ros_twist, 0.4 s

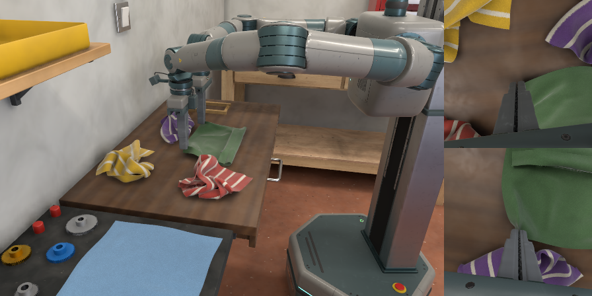R 658 -18 848, 0 1 -100, 21 98 0, 2. L 703 178 846, 0 0 -100, -21 -98 0, 2. Base. Camera 594 1177 1333, -1 -89 -45, -100 1 1

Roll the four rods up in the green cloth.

right_twist: {linear: {x: -0.038, y: 0.009, z: 0.072}, angular: {x: -0.03, y: -0.07, z: 0.00}}
right_gripper: {position: 0.000}
left_twist: {linear: {x: -0.040, y: 0.009, z: 0.073}, angular: {x: -0.02, y: -0.06, z: -0.01}}
left_gripper: {position: 0.000}
cmd_vel: {linear: {x: 0.000, y: 0.000}, angular: {z: 0.000}}
